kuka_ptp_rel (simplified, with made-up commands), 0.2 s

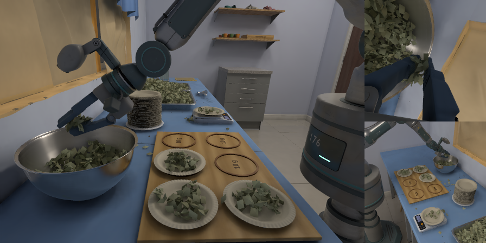R joints -5 55 85 0 -14 89, 855 79 173, 80 8 -59, 59 6 80, 13. Torso joints 221. Base. Camera 617 531 342, -6 -94 -33, -100 5 3

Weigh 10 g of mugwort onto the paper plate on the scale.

PTP_REL {A1 -0.05, A2 -0.06, A3 -0.01, A4 0.37, A5 0.15, A6 -0.18}
GRIP(12.4)
